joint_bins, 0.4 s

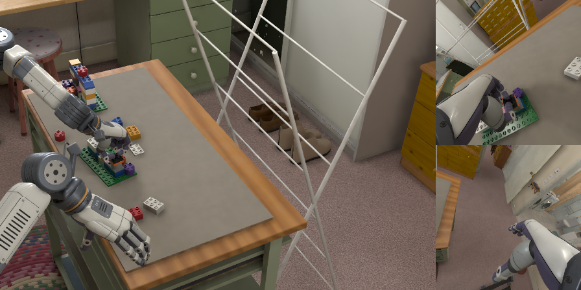R joints 94 30 -69 94 -118 95 -123, 614 -108 296, 0 0 -100, 100 0 0, 96, tips 15 -12 123, 21 106 124, 4 106 125, -13 107 122, -28 104 102. L joints 87 82 -100 119 45 -76 90, 484 440 72, 1 0 -100, -73 -69 -1, 0, tips 18 -35 104, 19 -57 105, 6 -43 73, -10 -40 65, -21 -39 58. Torso joints 695. Base. Camera 855 -947 1214, -5 79 -61, 100 9 4

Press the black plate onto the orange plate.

128 127 128 127 128 128 128 255 128 128 128 128 128 128 128 128 128 128 128 128 128 128 128 126 128 127 127 127 130 129 24 128 130 130 127 124 131 128 128 128 128 128 128 128 128 128 128 128 128 128
